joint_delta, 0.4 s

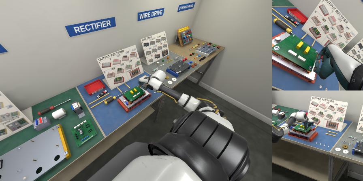R joints -7 53 106 43 -52 14, 450 -449 106, 9 1 -100, 100 3 9, 1, tips 18 34 106, 19 57 108, 7 44 66, -10 42 59, -21 40 53. Torso joints 447. Base. Head -39 48. Camera 51 -56 698, 52 -42 -75, -63 -77 0

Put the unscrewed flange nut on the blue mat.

R404562449293509923499t500503499i501496498m500500500r500500500l500500500 B500500500
